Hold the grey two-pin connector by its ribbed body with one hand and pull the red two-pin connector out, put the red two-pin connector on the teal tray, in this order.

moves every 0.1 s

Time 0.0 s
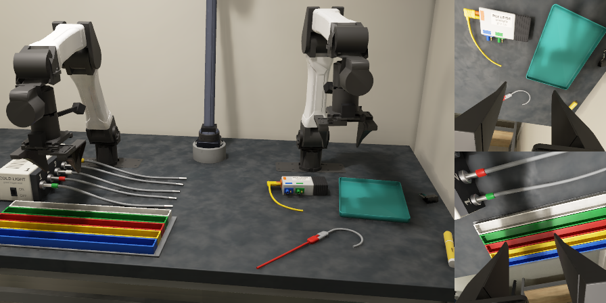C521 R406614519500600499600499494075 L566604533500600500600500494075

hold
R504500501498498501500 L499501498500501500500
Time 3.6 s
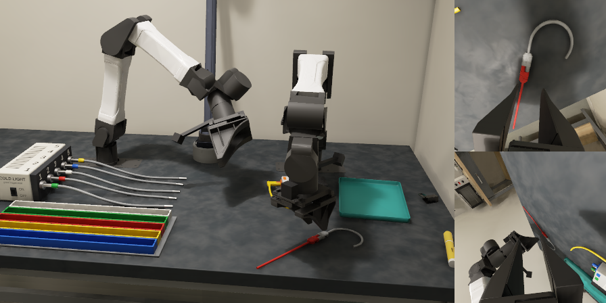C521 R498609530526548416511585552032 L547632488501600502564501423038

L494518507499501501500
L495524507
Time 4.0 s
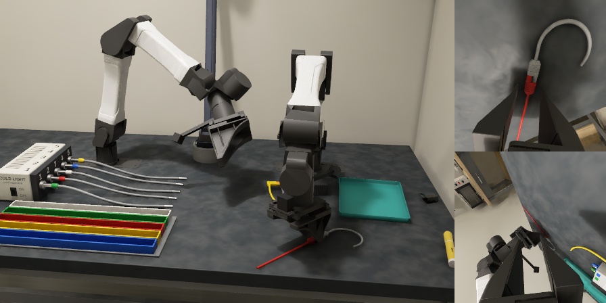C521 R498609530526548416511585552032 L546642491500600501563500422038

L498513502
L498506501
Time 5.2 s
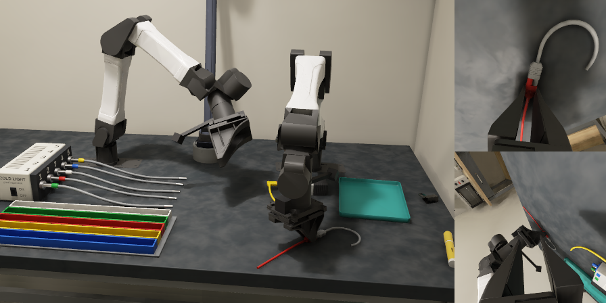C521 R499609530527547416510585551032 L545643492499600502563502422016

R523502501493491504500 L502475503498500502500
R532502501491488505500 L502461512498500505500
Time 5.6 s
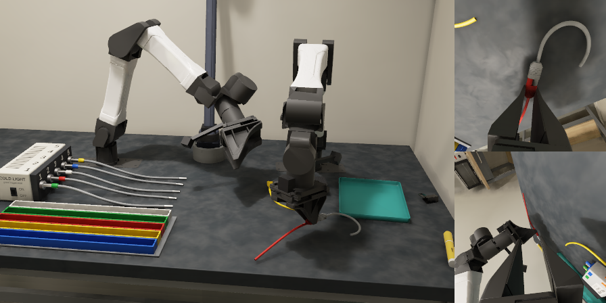C521 R509610530535541416498590543032 L546631495494600500563504422016

R543502500490486506500 L502456536500501511500
R544503500490485506500 L502462537500501511500
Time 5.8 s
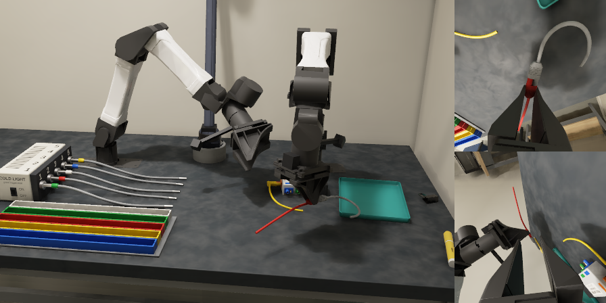C521 R517610530541537417490593536032 L546622502487599500562508422016

R543503500490485507500 L503473537500501511500
R543504501490485507500 L503482537501501511500
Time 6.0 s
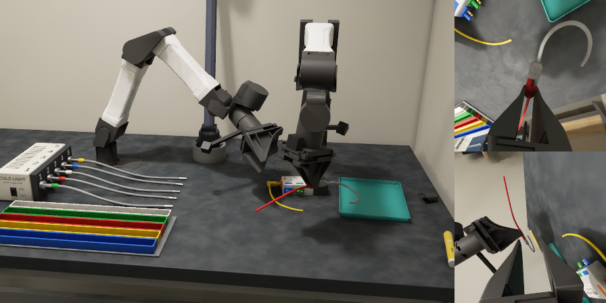C521 R524611530547534418483594529032 L547617508480598499561512422016

R543504501490486506500 L503491533501501511500
R541504501490486506500 L502496526500501511500
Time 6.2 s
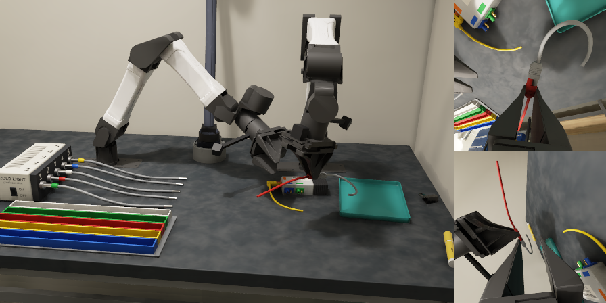C521 R532612530553531421476595521032 L547615515473596500560517422016

R537503502490486506500 L501498518500501509500
R531502502491486506500 L500498510500501506500
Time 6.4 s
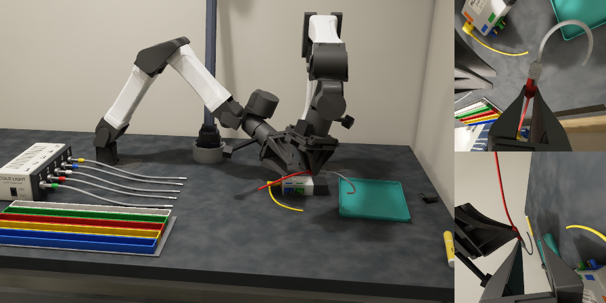C521 R539613530559528424471595513032 L548615518467594500558521422016

R524501502492488505500 L499499505
R517501502494490504500
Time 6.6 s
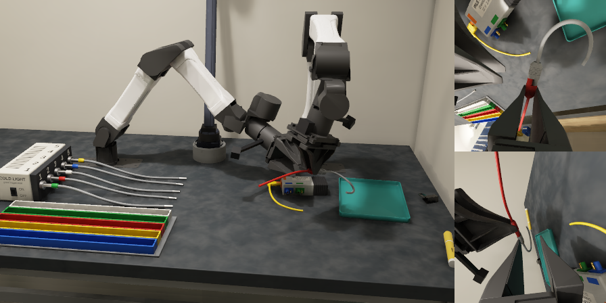C521 R544613530564527428467594505032 L548614519465594501558522421016

R510500501496494502500
hold
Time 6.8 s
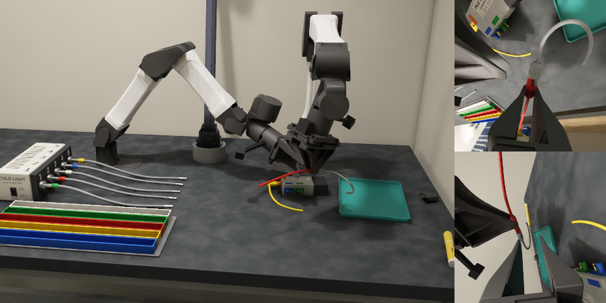C521 R546613531566526430465594501032 L548614520465594501558522421016

hold
hold
R510497497496502499500
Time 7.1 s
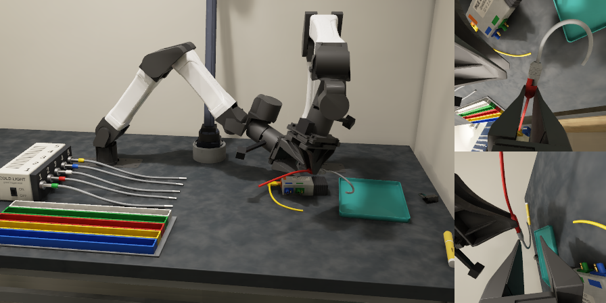C521 R546613531567526430465594501032 L548614520465594501558522421016

R519495494493503499500
R524495487492504498500
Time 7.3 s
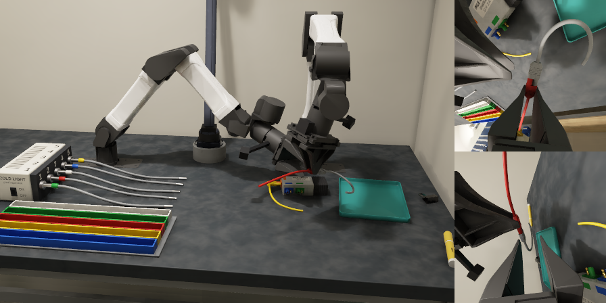C521 R549612530565523428465594498032 L548614520465594501558522421016

R524497485493503498500
R519499487
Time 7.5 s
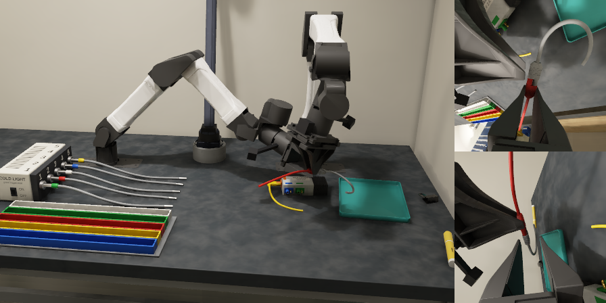C521 R554612527564519425466594494032 L548614520465594501558522421016

R512500490
R506501493
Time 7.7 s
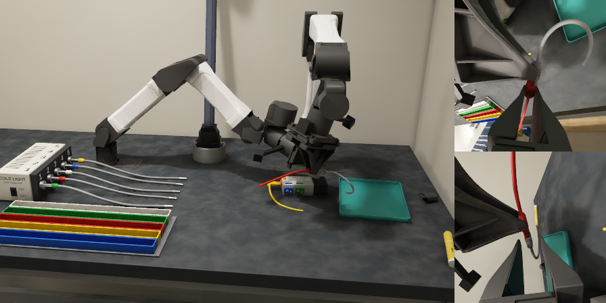C521 R556611525564517425467594493032 L548614520465594501558522421016

hold
hold
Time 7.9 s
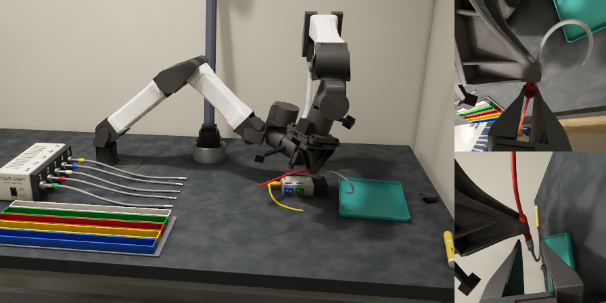C521 R557611524564516425467594493032 L548614520465594501558522421016

R500502499500500502468
hold
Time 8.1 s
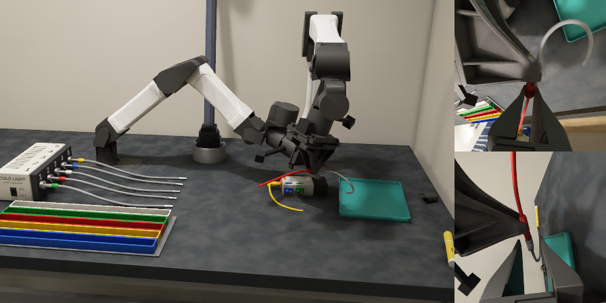C521 R557611524564517425467594493027 L548614520465594501558522421016

R500502500
R500503500500500501500
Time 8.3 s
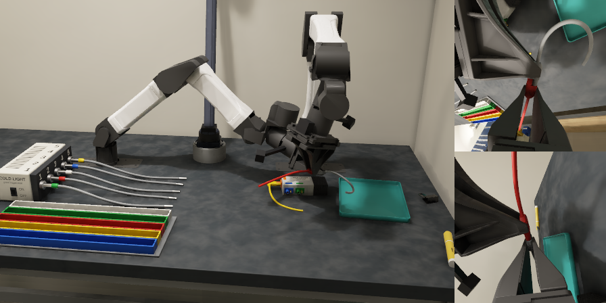C521 R557611524564517425467594493008 L548614520465594501558522421016

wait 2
R504504504501495502500 L490496487496501504500
R508506507503491503500 L480492473491501507500
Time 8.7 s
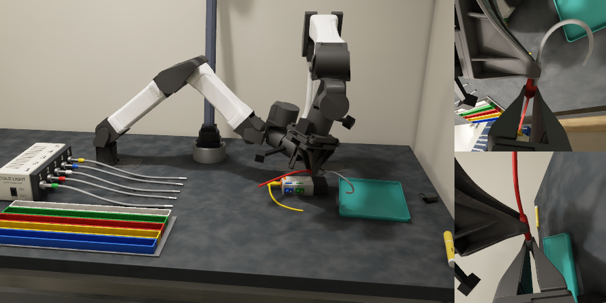C521 R557611524564517425467594492008 L547614519465594501557522421016

R511509510504487504500 L471488462487501510500
R517514519506482505500 L465486454484502513500
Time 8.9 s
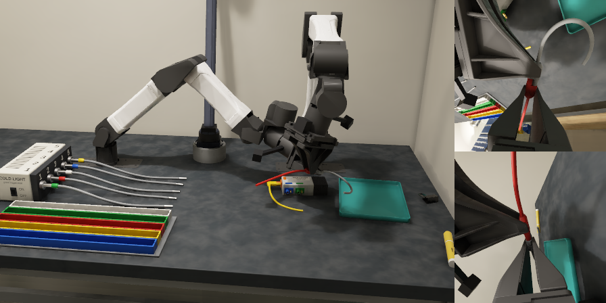C521 R556610522564517425466594492008 L545613516464593499557521421016

R524519528508477506500 L459482447481503516500
R530523536509472507500 L453478438476504520500
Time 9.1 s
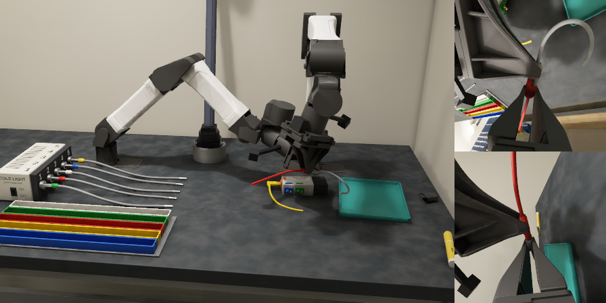C521 R554609521564517425466594492008 L542612514463593499557522421016

R535528544511467508500 L447474431472505523500
R540533551513463509500 L442471425468506526500
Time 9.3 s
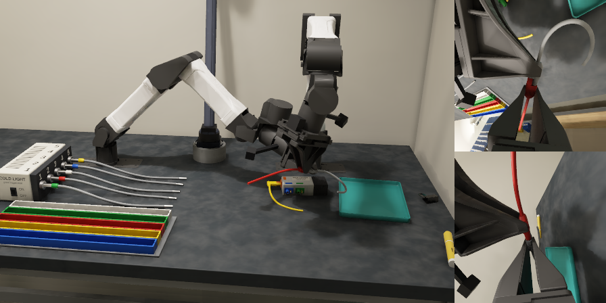C521 R553608520565517426466594492008 L540610512462593499557522421016

R543535554513463509500 L445472427
hold
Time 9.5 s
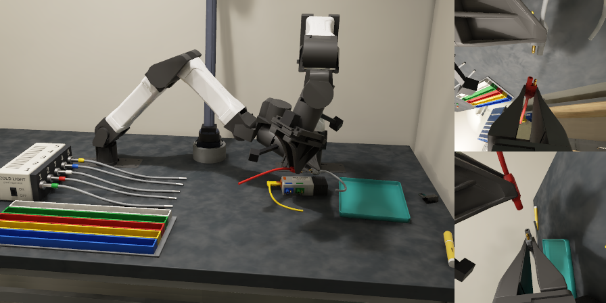C521 R559611526576523439464593490008 L532607502452587487553517417016

L476485465483504513500
hold
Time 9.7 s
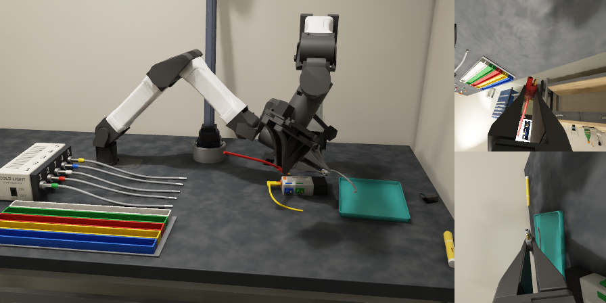C521 R563614532582528450463592490008 L527604495444580479549512414016

hold
hold
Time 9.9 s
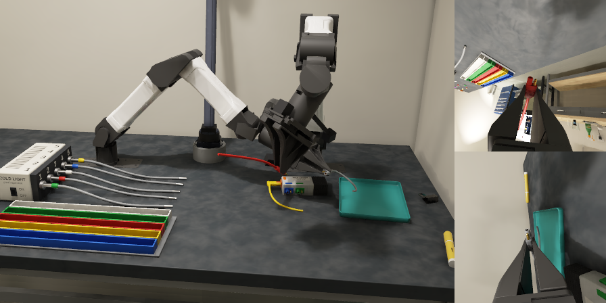C521 R563615532583528451463592490008 L526603494443579478549511413016

hold
R499507499504500502500 L503500503500500499500
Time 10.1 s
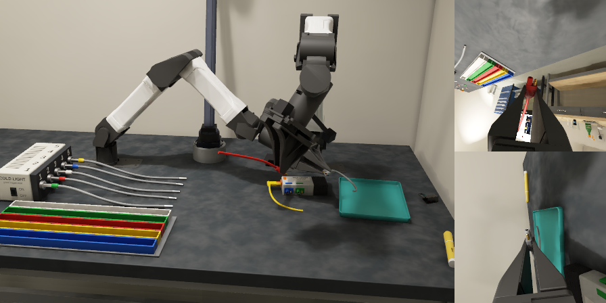C521 R564615533583528452463592490008 L526603494443579478549511413016

R497507496506501502500 L511500508501500497500
R496504492508502502500 L523500518503499495500
